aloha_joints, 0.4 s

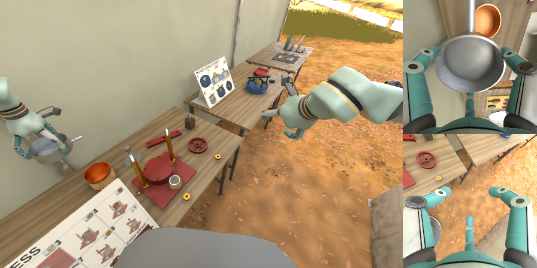R joints 98 50 -84 130 -153 106 -44, 530 -204 419, 67 1 -74, 0 -100 -2, 80, tips 0 -48 147, 41 24 147, -41 24 147. L joints 89 72 -89 63 -126 109 -141, 454 633 281, 0 0 -100, -12 -99 0, 116, tips 0 68 148, 58 -32 147, -56 -31 147. Torso joints 497. Base. Head 6 44. Camera 109 11 736, 72 7 -70, 10 -100 0
[1.554, 1.263, -1.551, 1.101, -2.196, 1.910, -2.464, 0.82, 0.000, 0.068, 0.148, 0.058, -0.032, 0.147, -0.056, -0.031, 0.147, 1.708, 0.874, -1.458, 2.273, -2.674, 1.856, -0.761, 0.56, 0.000, -0.048, 0.147, 0.041, 0.024, 0.147, -0.041, 0.024, 0.147, 0.497, 0.000, 0.000, 0.000, 0.099, 0.764]

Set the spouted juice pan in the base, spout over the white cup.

[1.601, 1.209, -1.546, 1.410, -2.216, 1.977, -2.417, 0.72, 0.000, 0.039, 0.148, 0.017, -0.009, 0.142, -0.017, -0.010, 0.142, 1.708, 0.874, -1.458, 2.272, -2.674, 1.855, -0.761, 0.56, 0.000, -0.048, 0.147, 0.041, 0.024, 0.147, -0.041, 0.024, 0.147, 0.497, 0.000, 0.000, 0.000, 0.098, 0.764]
